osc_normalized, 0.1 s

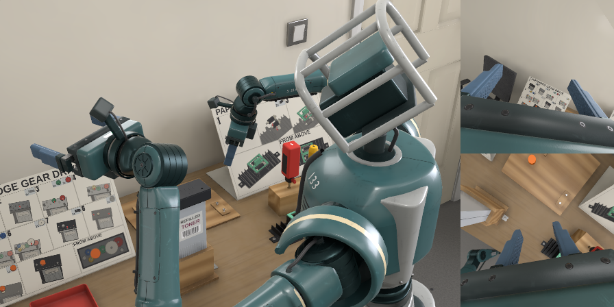R 450 -348 282, 27 0 -96, 22 -97 6, 51. L 474 295 679, 95 -30 -11, -30 -95 7, 110. Base. Camera -97 1033 1184, 32 -80 -52, -93 -37 0

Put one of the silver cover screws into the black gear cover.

[0.049, -0.061, -0.104, 0.010, -0.076, -0.089, 0.20, 0.000, 0.000, 0.000, 0.000, 0.000, 0.000, -1.00, 0.000, 0.000, 0.000]
